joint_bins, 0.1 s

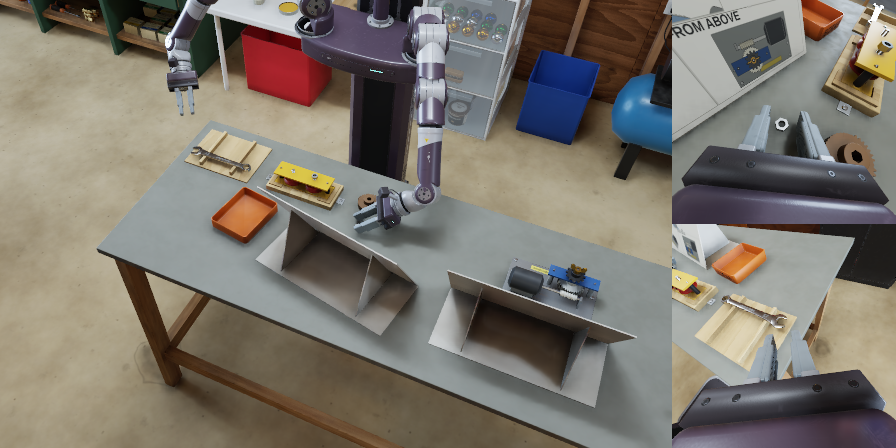R joints 55 44 42 61 -111 -61 -142, 466 -454 112, 67 46 -58, 57 -82 1, 23. L joints 22 74 34 30 -113 -64 -132, 605 205 24, 34 -76 -56, -91 -41 -1, 38. Torso joints 786. Base. Camera 1766 626 1452, -60 -26 -76, -40 92 1

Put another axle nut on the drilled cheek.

128 128 128 128 128 128 128 62 128 128 128 128 128 128 128 104 128 128 128 128
